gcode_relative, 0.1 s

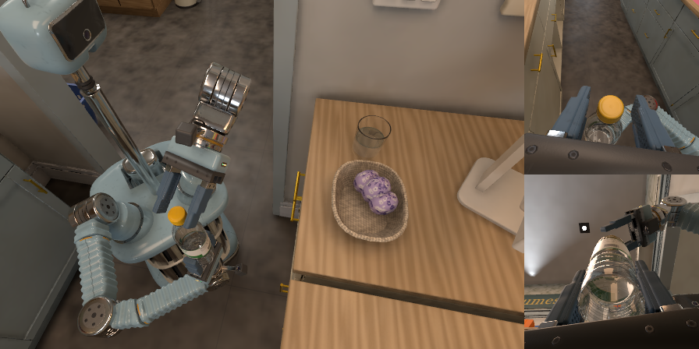R 479 40 933, 0 0 100, -60 80 0, 58. L 479 40 1105, 41 -75 -52, -88 -48 0, 52. Camera 744 52 1542, -47 29 -83, 56 83 -3

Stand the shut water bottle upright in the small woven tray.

T1 G91 G1 X0.0 Y0.0 Z0.0 A0.0 B0.0 C0.0 S52.7
T2 G91 G1 X0.7 Y-0.8 Z-7.1 A-1.9 B-1.0 C-0.1 S69.4
